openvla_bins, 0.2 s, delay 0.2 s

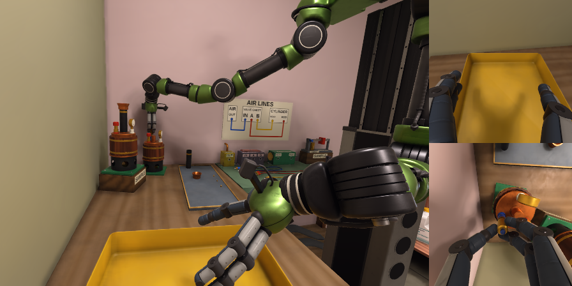R -330 -70 1092, -6 98 17, 37 18 -91, 3, tips 0 -11 144, 12 15 146, -12 2 145. L -11 156 326, -85 53 1, -9 -15 98, 126, tips 0 75 145, 12 -74 147, -12 -74 147. Base. Camera 361, 6 -98 -18

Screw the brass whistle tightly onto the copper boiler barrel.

127 126 127 128 93 122 12 128 125 129 128 132 129 128 131 128 128 128 128 128 128 128 255 128 128 128 128 128 128 128 128 128 128 128 128
